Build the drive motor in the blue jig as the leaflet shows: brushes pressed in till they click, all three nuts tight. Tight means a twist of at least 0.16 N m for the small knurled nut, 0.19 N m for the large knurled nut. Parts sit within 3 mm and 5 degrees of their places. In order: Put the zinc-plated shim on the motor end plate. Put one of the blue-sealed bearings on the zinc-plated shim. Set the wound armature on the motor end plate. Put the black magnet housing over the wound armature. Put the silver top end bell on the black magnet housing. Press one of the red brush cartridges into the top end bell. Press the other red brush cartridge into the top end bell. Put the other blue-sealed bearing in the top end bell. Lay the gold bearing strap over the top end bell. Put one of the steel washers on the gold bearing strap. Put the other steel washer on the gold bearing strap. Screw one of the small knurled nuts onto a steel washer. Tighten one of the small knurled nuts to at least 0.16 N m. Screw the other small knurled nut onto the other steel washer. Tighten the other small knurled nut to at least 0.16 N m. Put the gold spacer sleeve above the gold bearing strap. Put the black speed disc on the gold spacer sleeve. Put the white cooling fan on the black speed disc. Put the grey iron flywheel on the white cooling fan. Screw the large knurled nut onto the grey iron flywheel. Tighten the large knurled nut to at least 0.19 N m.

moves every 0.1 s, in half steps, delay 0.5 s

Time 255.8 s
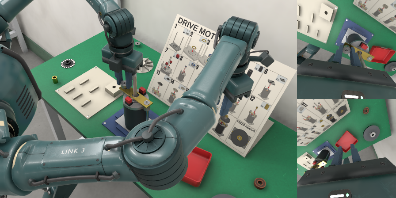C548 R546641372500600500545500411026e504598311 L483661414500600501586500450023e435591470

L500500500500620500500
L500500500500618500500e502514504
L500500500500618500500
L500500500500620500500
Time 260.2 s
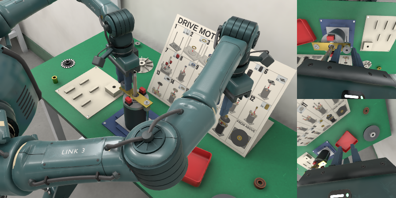C548 R546640372500600500545500411026e504598311 L483661414500600501427500569032e437604473

L500500500500382500500
L500500500500382498500
L500500500500382498500
L500500500498384500500
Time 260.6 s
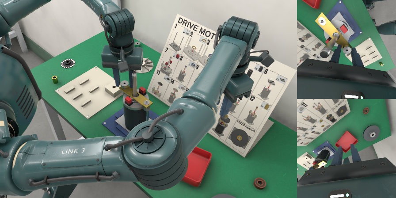C548 R546641372500600500545500411026e504598311 L483661414500600500400500491032e436602473

L500500500498382500500
L500500500500382500500
L498500498500382500500
L500500500500384500500e497478492
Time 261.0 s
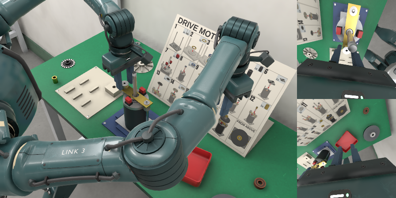C548 R546641372500600500545500411026e504598311 L483661414500600501440501420032e436598472

L500500500500384500500
L500500500500382500500
L500500500500382500500
L500500500500382500500e495472488
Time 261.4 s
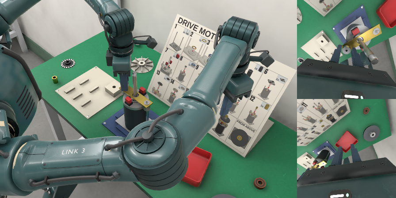C548 R546640372500600500545500411026e504598311 L483661414500600500521500402032e435595471

L500500500500384500500
L500500500500400498468
L500500500500444500500
L498500500498482500500
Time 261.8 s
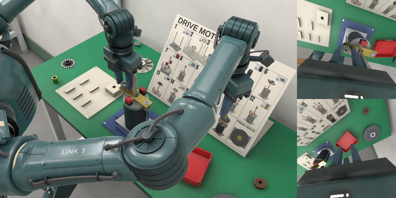C548 R546641372500600500545500411026e504598311 L483661414500600500587500451032e435591469

hold
L500500500500500500500
hold
hold
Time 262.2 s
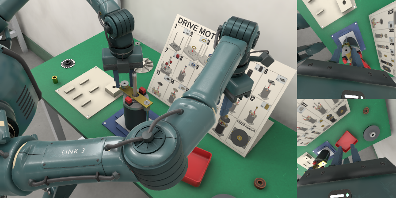C548 R546641372500600500545500411026e504598311 L483661414500600501597499523024e434586467

L500500500500546500500
L502500500500594500500
L502500500500614500500
L502500500500614500500
L502500500502614500500
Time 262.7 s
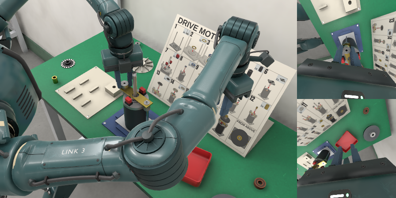C548 R546641372500600500545500411026e504598311 L483661414500600500597500526023e434586468

L502500500502616500500e503516506
L502500500500616500500
L502500500500616500500
L502500500502616500500
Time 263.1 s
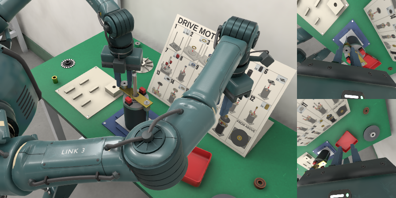C548 R545640372500600500545500411026e504598311 L483661414500600500593500464023e434591470

L502500500502616500500
L502500500500614500500e502512504
L502500500500614500500
L502500500500616500500
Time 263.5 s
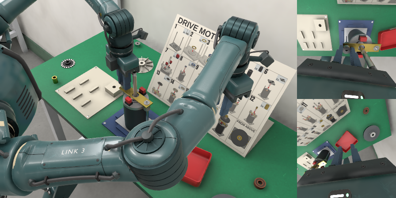C548 R546640372500600500545500410026e504598311 L483661414500600500536500407023e435595471

L502500500500616500500
L502500500502616500500
L502500500502616500500
L502498500500616500500e502508500
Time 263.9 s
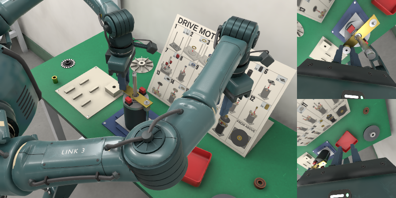C548 R546640372500600500545500411026e504598311 L483662414500600500456500410023e436599472

L502498498500610500500
L502498498500584500500
L502498498500558500500
L502498500500542500500
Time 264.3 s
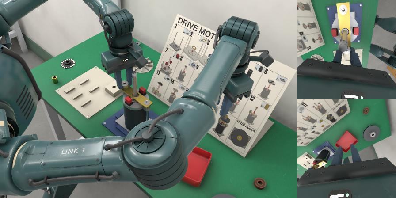C548 R546640372500600500545500411026e504598311 L483662414500600500404500472023e436603473

L502498500500538500500
L502498500500536500500
L502498498500536500500
L502498498500538500500
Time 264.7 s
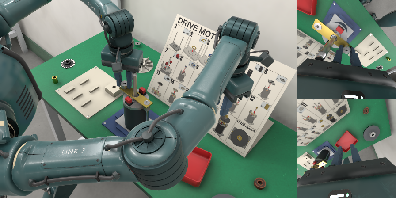C548 R546640372500600500545500411026e504598311 L483662414500600500408500540023e437604473

L502498498500538500500
L502498500500538500500
L502498500500538500500
L502498500500538500500
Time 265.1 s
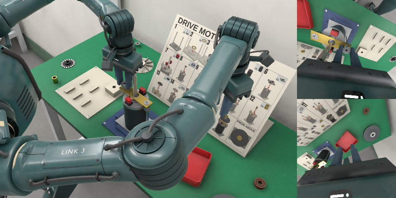C548 R546640372500600500545500411026e504598311 L483662414500600500422500563023e437605474

L502498500500536500500e500494498
L502498500502528500500
L500500500500498500500
hold
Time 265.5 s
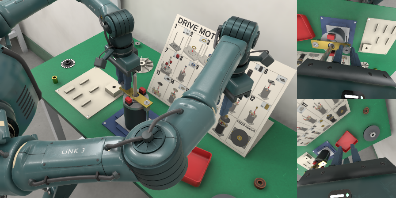C548 R546640372500600500545500411026e504598311 L483662414500600500443500582023e437607474

hold
hold
hold
L500500500500508500500
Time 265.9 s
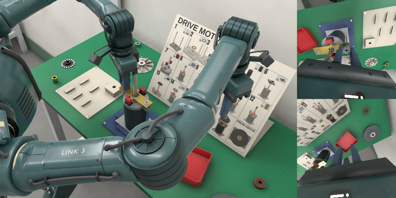C548 R546641372500600500545500411026e504599311 L483662414500600500461500592023e437606474

L500500500500518500500
L500500500500518500500
hold
hold
L500500500500502500510
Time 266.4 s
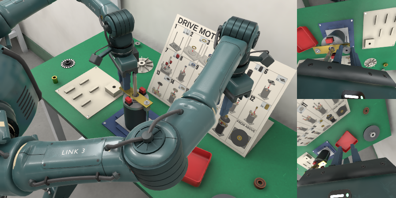C548 R546641372500600500545500411026e504599311 L483662414500600500458500591023e437606474

L500500500500502500509
hold
hold
L500498500
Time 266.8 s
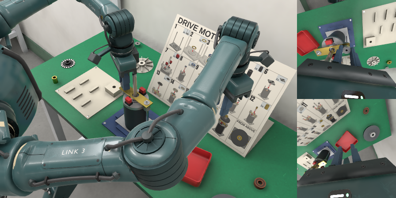C548 R546641372500600500545500411026e504599311 L483662414500600500464500593023e437606474

L500490500
L500480502500498500500
L499474512498488500500
L501476526494474503510
L502482540492460503500
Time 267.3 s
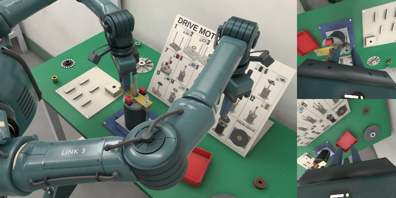C548 R546641372500600500545500411026e504599311 L483662414500600500465500594032e437606474

L503490552490448503500
L504496558488442505500
L504500562486438505500
L504502564486436505500
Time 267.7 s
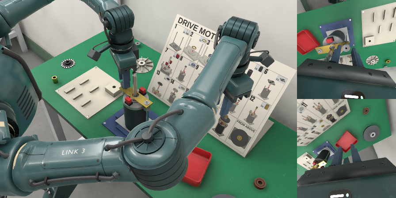C548 R546641372500600500545500411026e504599311 L483658416500600499460501592033e435605475

L504502564488436505500
L507502566488434505500
L507502566488434503500
L507500566486436503500
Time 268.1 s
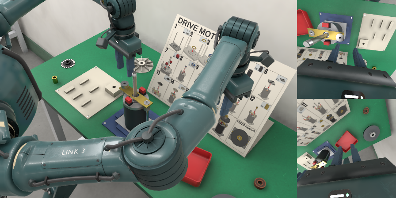C548 R546640372500600500545500411026e504599311 L484656427498600491429505570042e427606483

L507500566486436505500
L509502565486436505500
L509506565488436503500
L509510565490436499500e458504518
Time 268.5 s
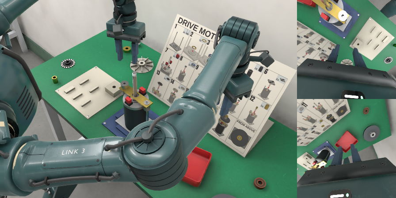C548 R546641372500600500545500411026e504599311 L485656440501598482404507529042e418609489

L509514567492436497500e457502516
L509520569491436495500
L511528571491436493500
L511534569493436491500
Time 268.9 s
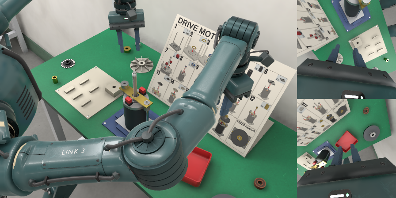C548 R546641372500600500545500411026e504599311 L486657454508596475402504482042e410611494

L511538571497436488500
L509540571497436486500
L509540573497434486500
L509540573497434486500
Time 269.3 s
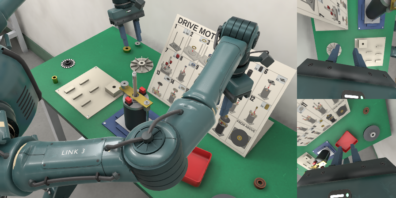C548 R546641372500600500545500410026e504599311 L488660469522594476421503439042e401613497

L510540575497436486500
L508542576497436488500
L506540576497436488500e496508500
L506540576497434486500e504506500
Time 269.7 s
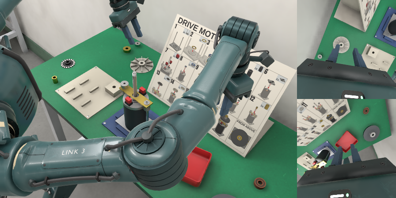C548 R546640372500600500545500411026e504599311 L490669484539591488457506410042e393617499

L506540576497436486500
L503542570497438488500
L502540564497444490500
L502534542497464492500
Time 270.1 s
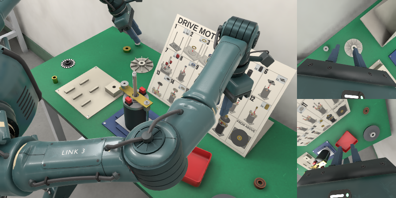C548 R546640372500600500545500411026e504598311 L491677499548587507503506400042e390620500

L502526520500482496500
L500514504
hold
hold
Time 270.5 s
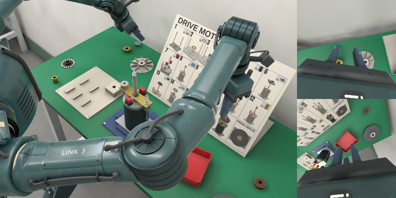C548 R546641372500600500545500410026e504599311 L492686515548583528547502412042e393623499

hold
hold
hold
hold
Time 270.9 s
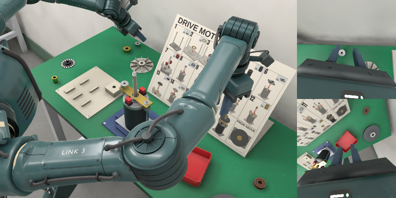C548 R546641372500600500545500411026e504599311 L492690519547582533558500418042e394625499

L490510503498502500500
L481520506498504498500
L481532506
L488538503
L496534500
L500522500
hold
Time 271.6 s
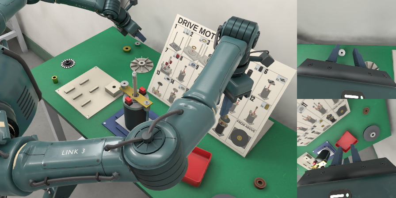C548 R546641372500600500545500411026e504599311 L491691519547582532557500418042e392625499

L500504500
hold
L500500500500500500460
L500498500500500500460
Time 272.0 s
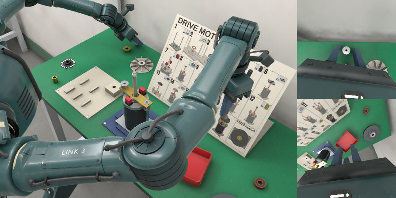C548 R546641372500600500545500411026e504599311 L489698520548582532556499417042e392628499

L500498500500500500460
L500500500500500500467
hold
hold
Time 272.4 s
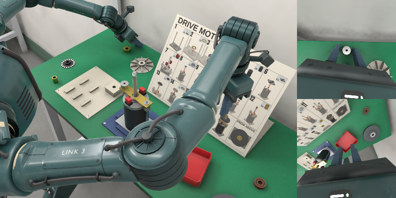C548 R546641372500600500545500411026e504599311 L489699520548582532556499417042e392628499

hold
hold
hold
hold
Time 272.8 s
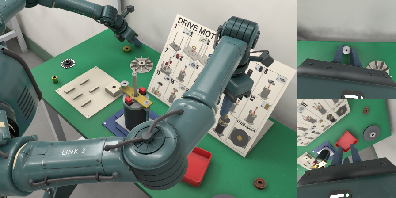C548 R546641372500600500545500411026e504599311 L489699520548582532556499417023e392628499

L500488500
L498476496
L489458471
L478450442500502502500
L472442418
L468444407e474478503
L466446401e480480502
L463446397500502500500e486480501
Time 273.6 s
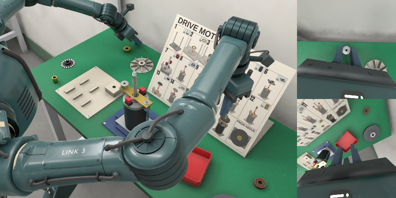C548 R546641372500600500545500411026e504599311 L488695518548582532556499417023e390626499

L461446397
L461444397500502502500
L463444395
L465446395500502502500
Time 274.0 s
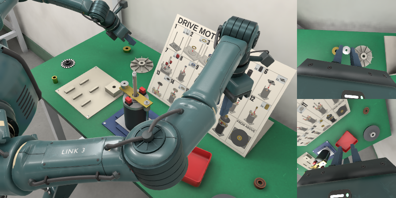C548 R546640372500600500545500411026e504598311 L482682499548582532555500417023e384622500

L471448394e548474495
L477454394
L489458391500502502500
L499464390
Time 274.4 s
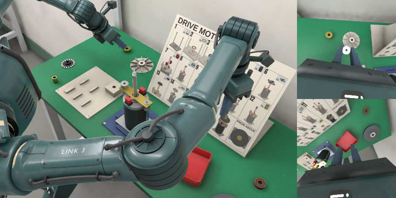C548 R546640372500600500545500410026e504598311 L474671478548582531554500416023e384619500

L511468388e620466456
L521474385e626462439
L527476385500502502500
L529478385
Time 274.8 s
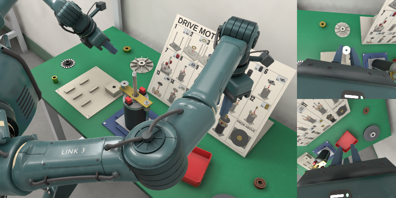C548 R546640372500600500545500411026e504598311 L470660455549582531553500415023e397614498

L529478385e599452402
L530480384e584442393
L533482390500502500500e564438393
L534488400e550458402
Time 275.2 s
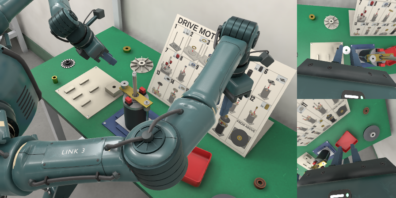C548 R546641372500600500545500411026e504599311 L474654431548582530553500415023e423607486

L542494415
L548504435
L559520470
L562532500500502500500
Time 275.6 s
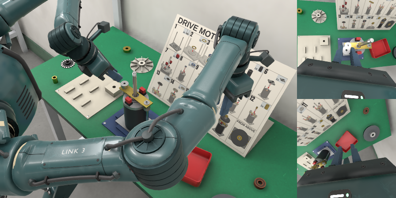C548 R546641372500600500545500410026e504598311 L480650407548583530552501415023e441596465

L548532515
L530522515
L513510509500502498500
hold
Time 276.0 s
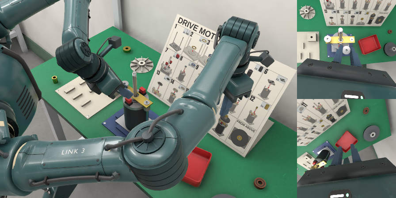C548 R546641372500600500545500410026e504598311 L490651394548583530552501415023e448595451

hold
hold
hold
hold
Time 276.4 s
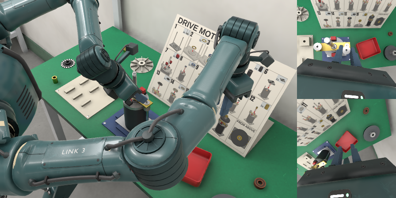C548 R546641372500600500545500411026e504598311 L497656396548583529551501414023e449599451

hold
L504502502
L510502503
L515502505500498502500
L517502506
L513504505
L508506503
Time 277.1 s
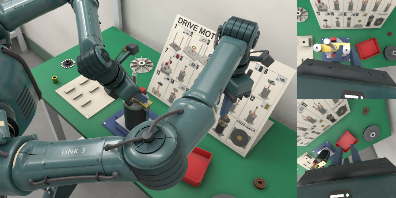C548 R546640372500600500545500411026e504598311 L497656396549582529551500414023e449599452

L504504502
hold
hold
L500500500
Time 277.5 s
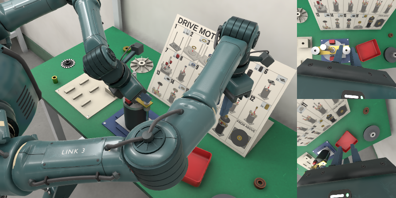C548 R546641372500600500545500411026e504598311 L500657397547583530552501414023e449600451

L500504500
L500508500
L500510500
L500508500
L500506500
hold
